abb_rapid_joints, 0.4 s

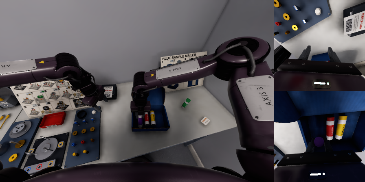R joints 107 12 -119 103 -61 18 -2, 395 -19 80, -13 0 -99, 2 -100 0, 29. L joints 122 55 -123 119 -67 17 43, 425 203 162, 0 -17 -99, 95 -32 5, 60. Torso joints 767. Base. Head 0 49. Camera 135 2 625, 66 0 -76, 0 -100 0
T_ROB_R: MoveAbsJ [106.6,11.9,-119.4,102.9,-61.5,17.7,-2.0], vmax, fine, tool0;
T_ROB_R: g_MoveTo 29.0;
T_ROB_L: MoveAbsJ [121.6,55.4,-123.0,119.1,-67.2,16.7,43.3], vmax, fine, tool0;
T_ROB_L: g_MoveTo 60.4;
Set_torso [766.8];
Set_base [0.0,0.0,0.0];
Set_head [0.0,48.8];

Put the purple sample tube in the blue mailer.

T_ROB_R: MoveAbsJ [104.1,10.2,-122.3,101.9,-58.3,7.0,-1.4], vmax, fine, tool0;
T_ROB_R: g_MoveTo 25.8;
T_ROB_L: MoveAbsJ [121.6,55.4,-123.0,119.0,-67.2,16.7,43.3], vmax, fine, tool0;
Set_base [0.1,0.1,0.0];
Set_head [0.0,48.7];
